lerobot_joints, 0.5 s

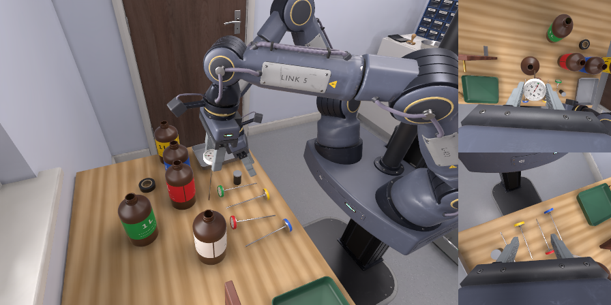R joints -10 35 -19 101 12 65 9, 401 -168 188, -31 38 -87, 39 89 24, 66. L joints -31 51 6 47 -22 85 33, 569 -52 378, 13 -7 -99, -6 -100 6, 43. Torso joints 495. Camera 714 366 764, -31 -70 -64, -91 40 0
{"right_j1.pos": -9.6, "right_j2.pos": 34.8, "right_j3.pos": -18.7, "right_j4.pos": 101.1, "right_j5.pos": 12.4, "right_j6.pos": 64.7, "right_j7.pos": 8.9, "right_grip.pos": 60, "left_j1.pos": -30.9, "left_j2.pos": 51.1, "left_j3.pos": 5.8, "left_j4.pos": 47.5, "left_j5.pos": -21.9, "left_j6.pos": 85.0, "left_j7.pos": 32.5, "left_grip.pos": 39, "t1.pos": 495.2}

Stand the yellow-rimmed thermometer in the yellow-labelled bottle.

{"right_j1.pos": -16.4, "right_j2.pos": 37.7, "right_j3.pos": -21.8, "right_j4.pos": 120.1, "right_j5.pos": 4.2, "right_j6.pos": 34.5, "right_j7.pos": 5.3, "right_grip.pos": 60, "left_j1.pos": -30.6, "left_j2.pos": 62.6, "left_j3.pos": 5.0, "left_j4.pos": 27.4, "left_j5.pos": -22.5, "left_j6.pos": 98.7, "left_j7.pos": 26.1, "left_grip.pos": 24, "t1.pos": 494.6}
